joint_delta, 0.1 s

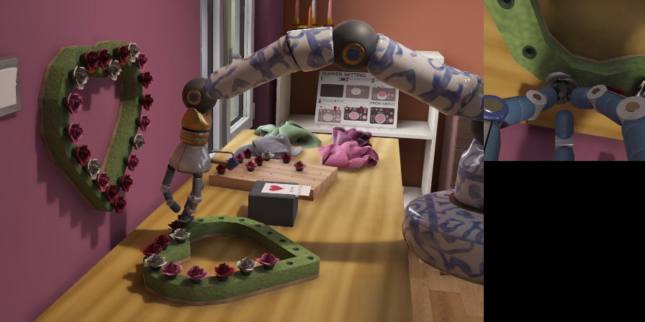R joints -16 58 -20 61 21 56 -78, 696 77 80, 14 3 -99, 27 96 6, 14, tips 0 -16 145, 13 7 145, -13 7 145. Torso joints 532. Base. Camera 305 1253 529, 21 -94 -27, -97 -22 1

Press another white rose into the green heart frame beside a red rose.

R505519504490501491500486t500505499i494497498m506497498 B500500500
